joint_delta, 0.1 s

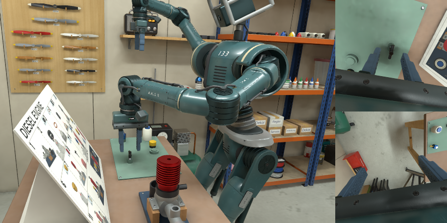R joints -18 135 41 99 135 -95 35, 387 -277 368, 0 0 -100, 0 100 0, 110. L joints 73 37 -76 91 77 -94 -39, 499 181 56, -1 0 -100, 100 0 -1, 44. Torso joints 429. Base. Camera 630 991 403, -29 -92 -26, -96 29 5

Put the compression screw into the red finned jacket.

L486499494496488515498480 B500500500
